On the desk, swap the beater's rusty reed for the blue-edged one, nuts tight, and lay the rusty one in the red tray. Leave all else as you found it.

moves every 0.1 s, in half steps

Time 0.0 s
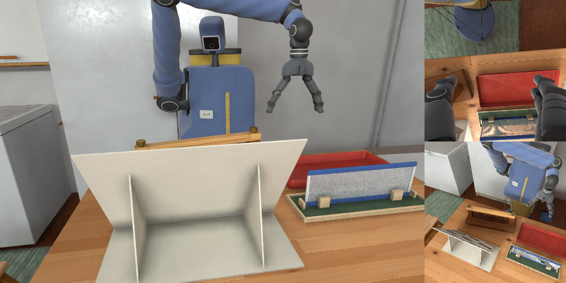C520 R575552489501600500600499499153t500408677i515590678m485590678e464453494

R501502502t500501500i500499500m500499500
R491500495500504500500t500509500i500491500m500491500
R476496486500510500500t500512500i500488500m500488500
R456492474500520500500t500511499i500489499m500489499e457482514
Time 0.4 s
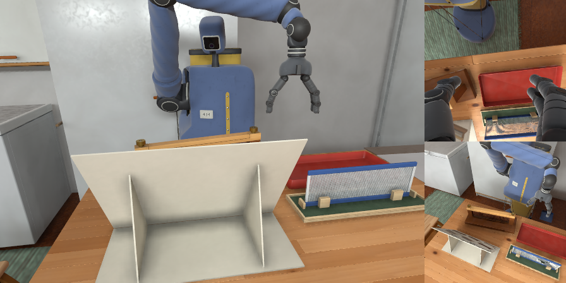C520 R571552486501600500600499494139t500418677i515580679m485580679e461453493

R436490460500530500500t500508499i500490499m500490499e442474524
R423486454498540501500t500507500i500489500m500489500e432486509
R421488451500546500500t500506500i500488500m500488500e431502495
R422492450501548502500t500506500i500488500m500488500e434490511
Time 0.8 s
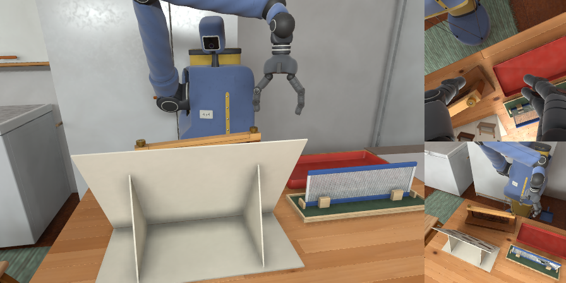C520 R554549475501600500593499463117t500427677i515567678m485567678e446450495

R420492450500550503500t500507500i500488500m500488500e439482524
R425492453498546501500t500508500i500488500m500488500e442492514
R429496455498540501500t500508500i500488500m500488500e444504502
R440500462500530503500t500509500i500488500m500488500e456504500
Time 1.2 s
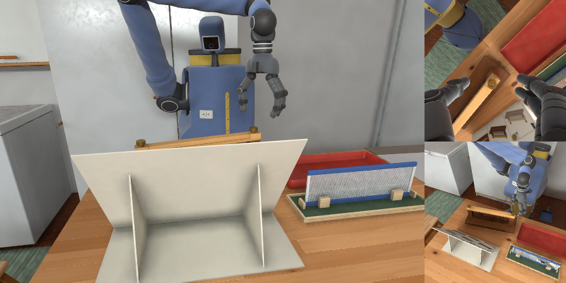C520 R537548464501600500575500434094t500436677i515552678m485552678e432449497

R456500472500520503500t500509500i500488500m500488500e470502501
R477500485t500510500i500488500m500488500e485500504
R495500497498502501500t500510500i500488500m500488500e495498504
R503502503t500510500i500488500m500488500
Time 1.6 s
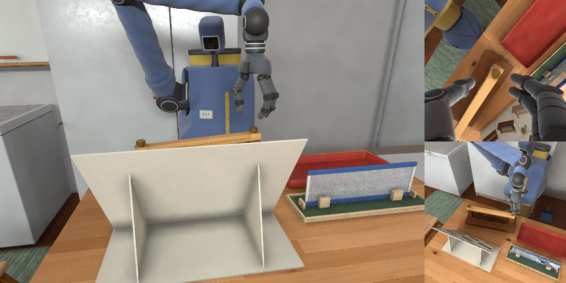C520 R533547461500600500571500430068t500448677i515538678m485538678e427450497

R503502503t500511500i500490500m500490500
Rt500512500i500495500m500495500
Rt500512500i500496500m500496500
Rt500512500i500498500m500498500
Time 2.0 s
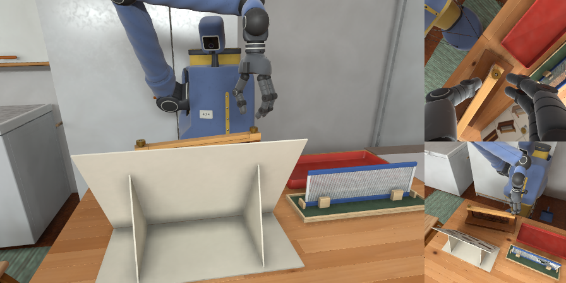C520 R532548461500600500571500430049t500460677i515531678m485531678e428450497

Rt500505499i500495499m500495499
Rt500516495i500486496m500486496
Rt500504499i500497499m500497499
Rt500514497i500493498m500493498
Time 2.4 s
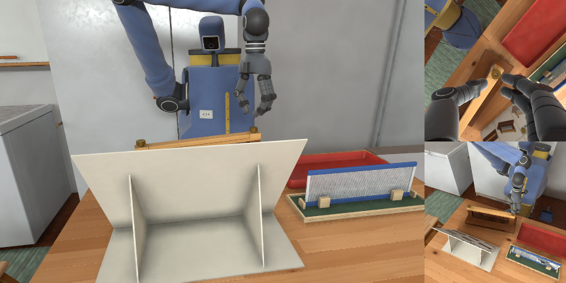C520 R532548461500600500571500430027t500473674i515522676m485522676e428450497

Rt500495502i500508502m500508502
Rt500495502i500507502m500507502
R504502505
hold
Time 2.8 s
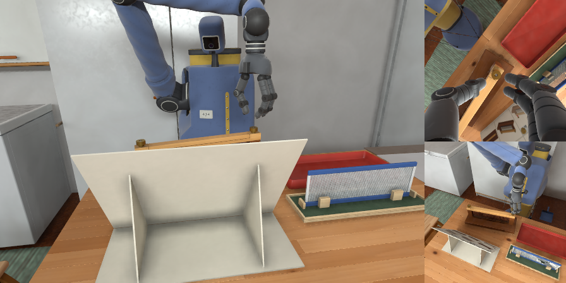C520 R533548461500600500571500430037t500469676i515529678m485529678e428450497

hold
R503504503500502500500i500499500m500499500
R503518503500506500500t500502500i500498500m500498500
R505532503500512500500t500508498i500494499m500494499
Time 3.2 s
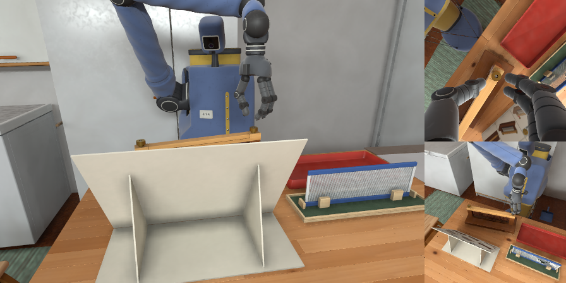C520 R533550462500600500569500427036t500470676i515528678m485528678e428451496

R505540503500516500500t500503499i500498499m500498499
R504542505500518500500t500499500i500501500m500501500
R504536507500514500500e500514484
R504526505500508500500i500502501m500502501
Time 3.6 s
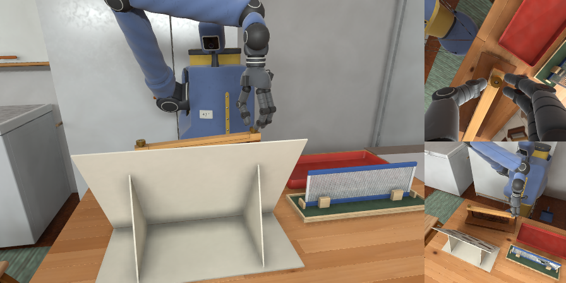C520 R533558462500600500560500420034t500471676i515527678m485527678e428455491

R504512505500504500500t500499501
hold
hold
hold
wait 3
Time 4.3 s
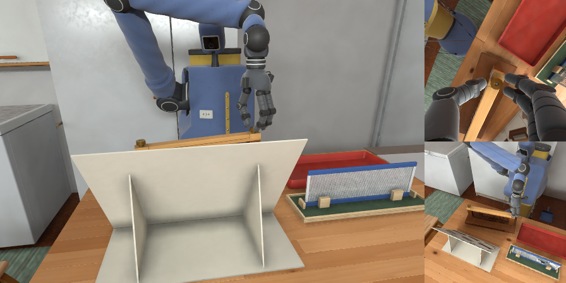C520 R534559462500600500559500419036t500470677i515528678m485528678e428456490

R501504502500506500500t500505500i500495500m500495500
R500506500500512500500
Rt500505500i500495500m500495500
Rt500505500i500495500m500495500
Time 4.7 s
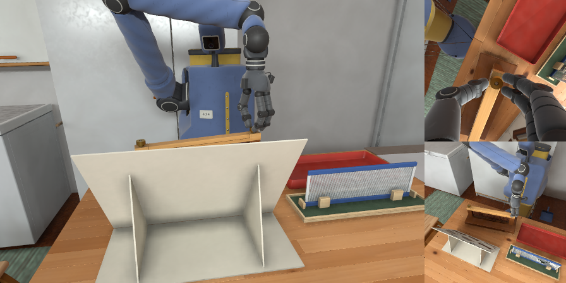C520 R533560462500600500555500416025t500476677i515523678m485523678e427457489

Rt500505500i500495500m500495500
Rt500505500i500495500m500495500
Rt500505500i500495500m500495500
Rt500502500i500495500m500500499
Rt500504499i500498499m500497499
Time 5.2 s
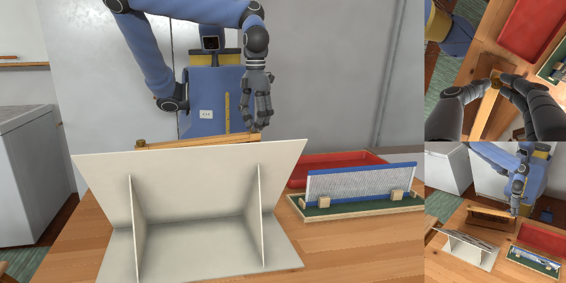C520 R533559462500600500555500416017t500480677i515518679m485520678e427457489

Rt500511496i500493497m500491497
Rt500515494i500490496m500487496
R503502503498494501500m500488496
R503502500500460500500m500488496
R503504500500422500500t500511495i500494498m500489496e505482519
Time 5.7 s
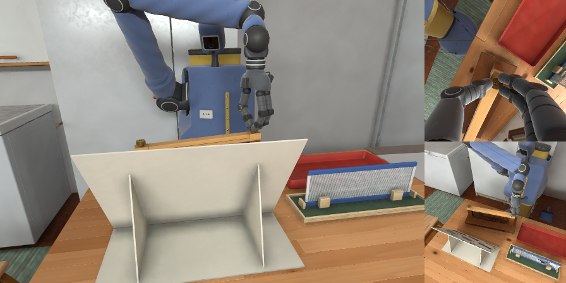C520 R533559462500600500565500424010t500484676i515514677m485518678e428456490

R502504499500406500500t500506498i500499500m500493498
R501508502500402500500t500499501m500498500e509476526
R501508502500402500500t500499501e507476528
R501508502500400500500t500500501m500497499e506478526
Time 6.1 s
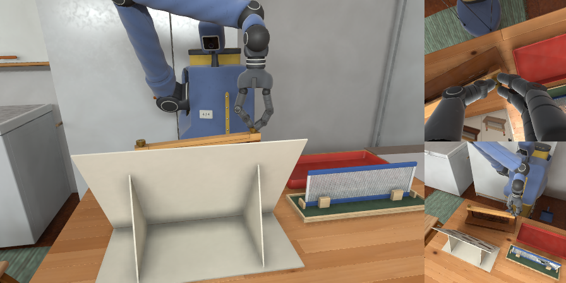C520 R533559462500600500599500487003t500488674i515513677m485515677e430450496

R501508502500402500500t500501500i500499499e506480526
R503508500502402499500t500502500i500498499m500496499e506478526
R503508500502402499500e508478525
R503508500500402500500t500503499i500498499m500496498e509478526
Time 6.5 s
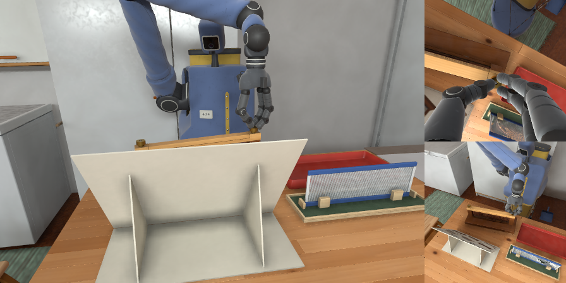C520 R533559461500600500582500558003t500488674i515512676m485514677e432445502

R503508500500402500500t500504499i500497499m500495498e510480528
R504508502502402499500t500505498e510480528
R506508501502400499500t500506498i500496499m500494498e510480528
R506508501500402497500e513480528
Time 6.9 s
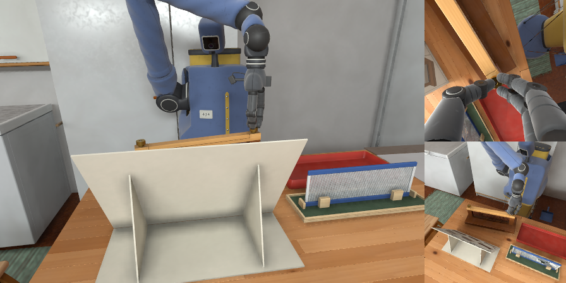C520 R533559461500600500521500598003t500488674i515512676m485514677e435440509

R507508502502402499500t500507497i500495498m500493497
R505508503500400500500t500508497i500494498m500492497
R505508503500398500500e517480533
R505508503502398499500t500509496i500493497m500491496e519480536
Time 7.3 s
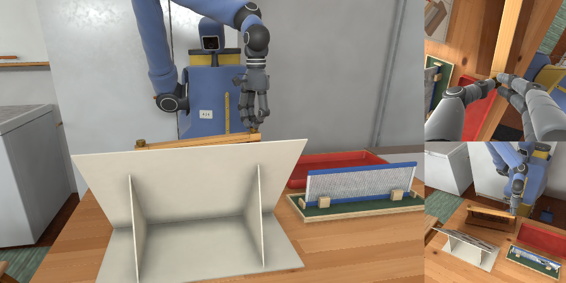C520 R533559461500600500448500585002t500489674i515512676m485514677e439435516

R507508505502396499500e521480535
R505508506502398499500t500510496i500491497m500490496e521482532
R505508506500398500500e522482533
R504508507500396500500t500511495i500490496m500488495e524484535
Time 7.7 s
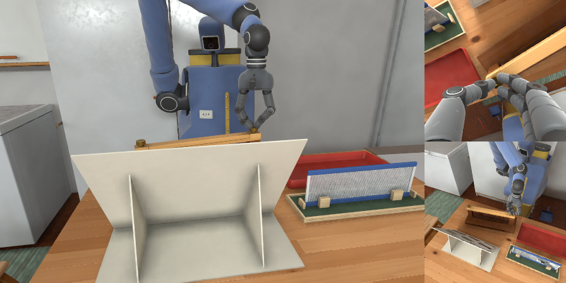C520 R534559461500600500403500523002t500489674i515513676m485515677e445431524

R504508507502398499500e525484534
R502508506502398499500e526484535
R501508507500398500500
R501508507500396500500
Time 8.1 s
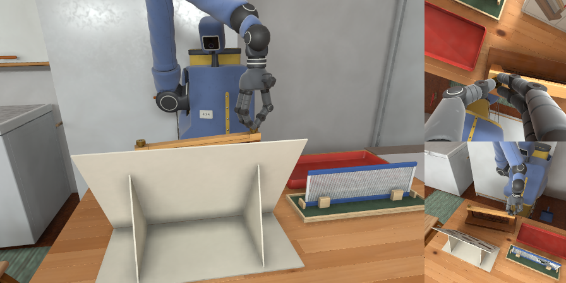C520 R534559461500600499414500448002t500489674i515513676m485515677e452427533

R499508506503396500500
R499508506503404500500e534490532
R499508506500442500500
R501508504500480500500
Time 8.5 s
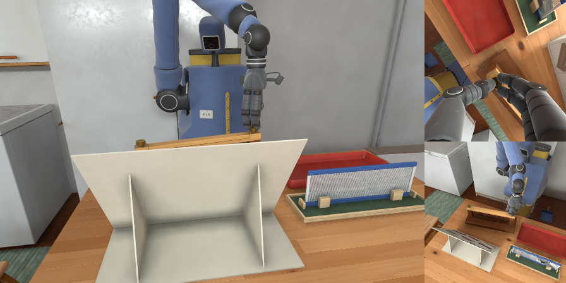C520 R534559462500600500463500407002t500489674i515513676m485515677e458425540

hold
hold
R501508504501504502500t500509496i500492497m500490496e493504488
R501508504501506502500t500499499i500500499m500499498e485506481
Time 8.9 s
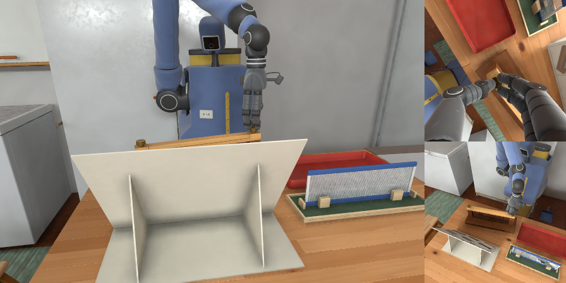C520 R534559462500600500464500407002t500489674i515513676m485515677e457425539

Rt500488502i500510501m500508500e483506480
R504508505500510500500t500484503i500513502m500511501e477508472
R505506503500544500500t500481504i500514502m500512502e444524432
R504506502501580502500t500482504i500507501m500506501e432536414
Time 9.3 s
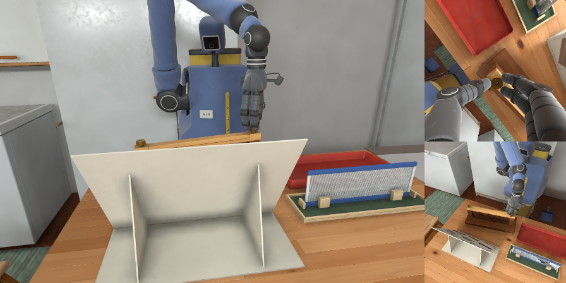C520 R534559462501600500448500414026t500476676i515524678m485524678e449428530

R502504499501596502500t500495501i500502500
R504502502498602501500t500501500
R504500505498600501500
R503502503500598503500
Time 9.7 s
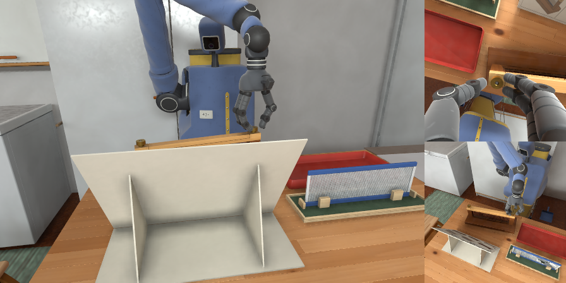C520 R534559462501600500403501474032t500471677i515526678m485526678e440435518

R502504499500596503500e487518469
R503504500498596501500t500501500
R501502502498596501500
R501500502500596500500e483520470
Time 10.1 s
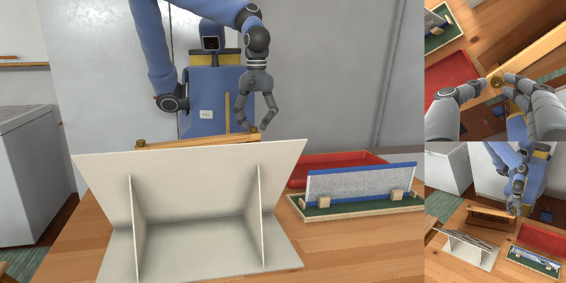C520 R534559461500600500411500546031t500473677i515526678m485526678e436439510

R501502502500598500500
R501502502498598501500
R501502502500598503500e490522472
R501502502501598502500
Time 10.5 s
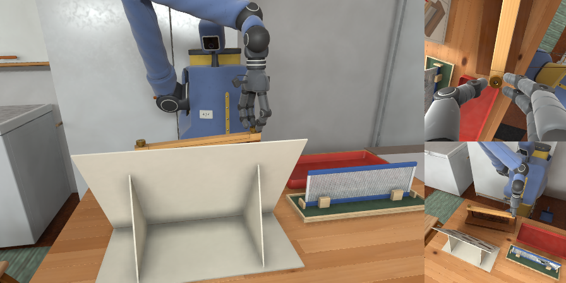C520 R534559461500600500468500595031t500473677i515526678m485526678e432444503

R503502503500596500500e490520475
R501502502498598501500
R501502504500596503500
R501504504501588502500e492520475
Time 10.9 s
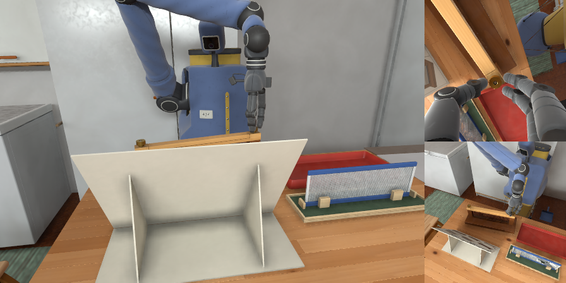C520 R534559461500600500541500591031t500473677i515526678m485526678e430450497

R501504502500582500500e495508491
R500500503498588501500e498506494
R501500504498594501500
R503502503500596500500e492520478
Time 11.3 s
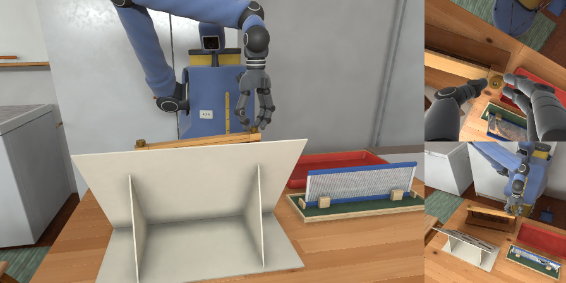C520 R533559462500600499590500545031t500473677i515526678m485526678e429453493

R501504502500596500500
R501502504500596500500e495522478
R502502506501594502500
R504502505500594503500e499520480
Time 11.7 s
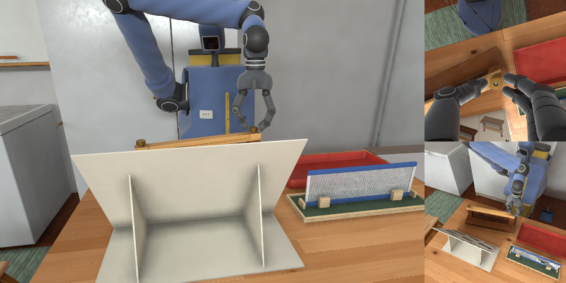C520 R533560462500600500598500482031t500473677i515526678m485526678e427458488

R505502503498592501500
R503502503498580501500e496516485
R500502503500546500500
R503502503
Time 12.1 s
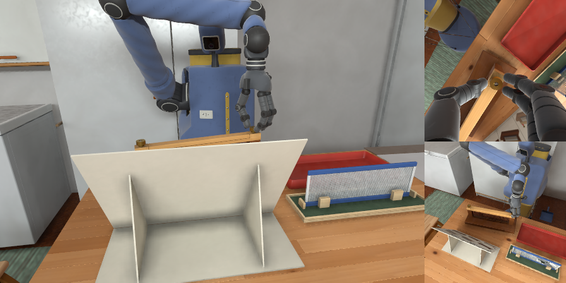C520 R533560462500600500567500426031t500473677i515526678m485526678e427461485

hold
hold
R501500502500506500500t500505500i500496500m500496500e502490509
R501500502500510500500e501484514
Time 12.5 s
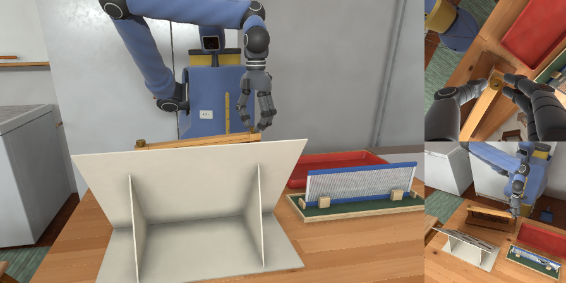C520 R533560462500600500565500424030t500474677i515525678m485526678e427461486

R503500503500506500500t500505500i500496500m500496500e500490510
R503502503t500505500i500496500m500495500
Rt500505500i500496500
Rt500499500i500496500m500501500
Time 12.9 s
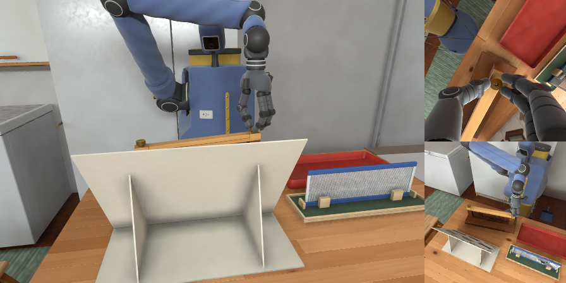C520 R533560462500600500563500423019t500479677i515520678m485521678e427460487

Rt500499500i500496500m500501500
Ri500496501
Ri500496500
R501502502500496500500t500502500i500500499m500499500e502490509
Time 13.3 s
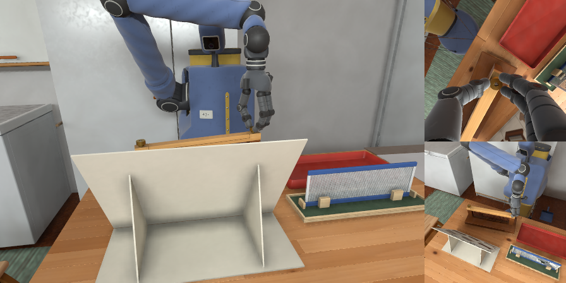C520 R533560462500600500564500423019t500478677i515517679m485522678e427460487

R501502502500466500500t500506498i500498498m500496499e505476525
R501502502500432500500t500507497i500497498m500495498
R501500502500416500500i500496499e505476525
R500500500500410500500t500507498i500495499m500496499
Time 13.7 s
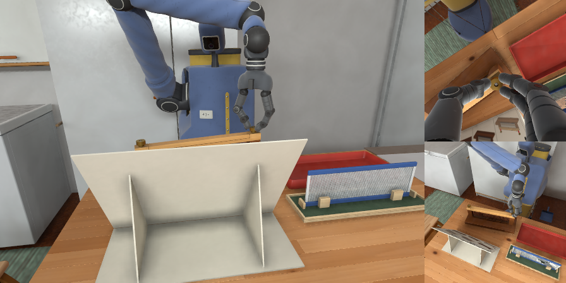C520 R533560462500600500594500465016t500480676i515516677m485520677e428455492

R503500500500408500500t500509497i500494498m500494498e505476525
R503502500500412500500t500510496
R504500499499416498500t500511496i500494498m500493498e500490510
R504502499500412497500t500512496m500493498
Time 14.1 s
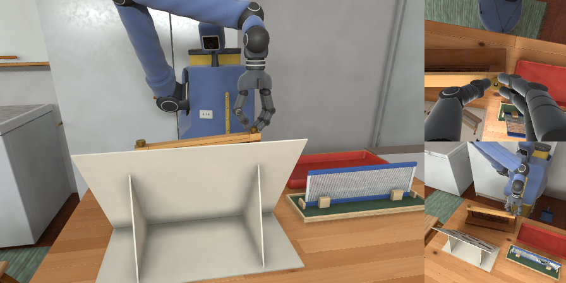C520 R533560462500600500595500532014t500480676i515514677m485519677e430451495

R504502499502408499500
R506500501500408500500e511476530
R508500501500406500500
R508502501499402498500e511476530
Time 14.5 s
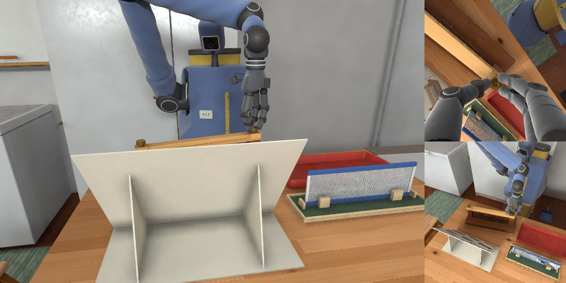C520 R533560461499600500550500587014t500480676i515514677m485518677e432447501

R508502501500402497500
R508502504502402499500e513478531
R508502504500402500500e515476534
R509502505499400498500e514476533
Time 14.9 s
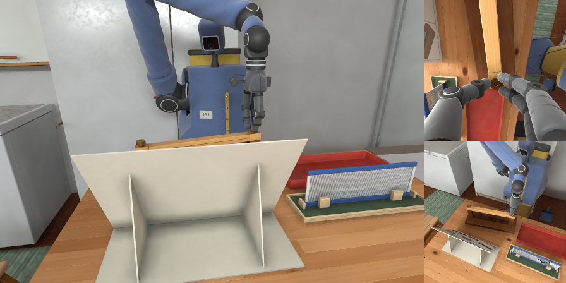C520 R533560461499600500477500597014t500480676i515514677m485518677e435441508

R509502505500400497500e513478531
R508502506502400499500e515478531
R508502506502400499500e517480533
R506502508502400499500e517480533
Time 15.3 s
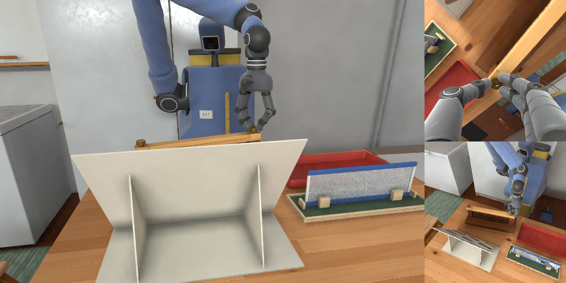C520 R534559461500600500415500553014t500481676i515515677m485519677e439436515

R505502509500402500500e518480534
R505502509500402500500e518480534
R504502507502400499500i500492497e519482536
R501502507502400499500e521482535
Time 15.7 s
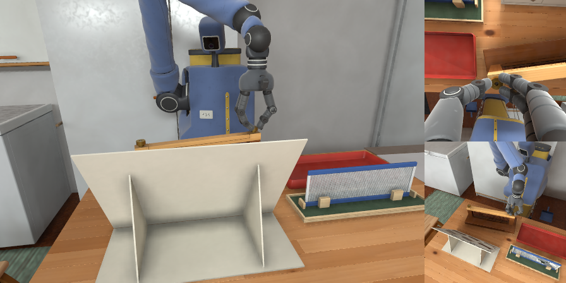C520 R534559461500600500401500489013t500482676i515516677m485519677e444432523

R501502507502400499500
R501502507502400499500
R499502506500402500500e529484538
R499502506500402500500
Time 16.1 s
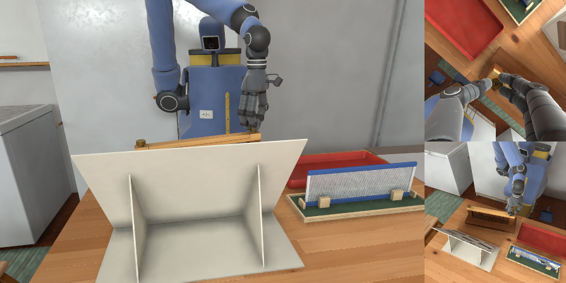C520 R534559462500600500443500418013t500482676i515516677m485519677e450428531

R501502504500428500500
R500504503500468500500
hold
hold
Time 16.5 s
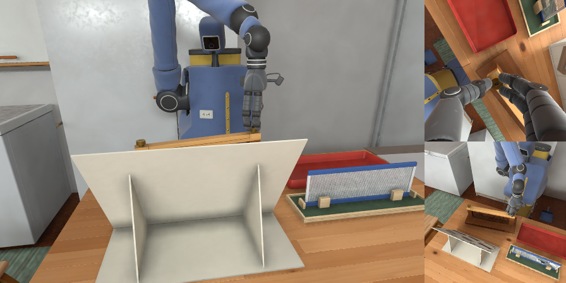C520 R534559462500600500465500406013t500482676i515516677m485519677e453427534

R501502502500506500500t500507497i500494498m500495498
R501502502500508500500t500502499i500498499m500498499e489506486
Rt500499500i500501500m500501500e485508479
R501504502500510500500t500498500i500503500m500502500e480510473
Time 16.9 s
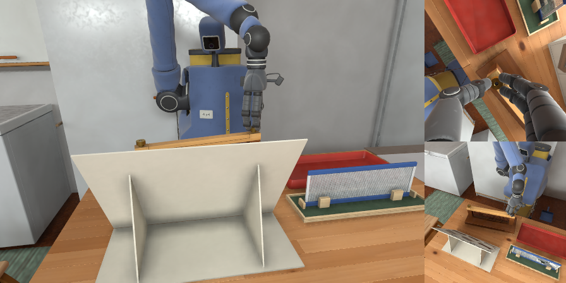C520 R534559462500600500461500408016t500480676i515516677m485520678e451428532

R501504502500544500500t500497500i500504500m500504500e461522449
R503502503500580500500t500496500i500506500m500505500
R503504500501596502500t500494500i500509500m500506500
R504502502500600503500t500495500m500503500
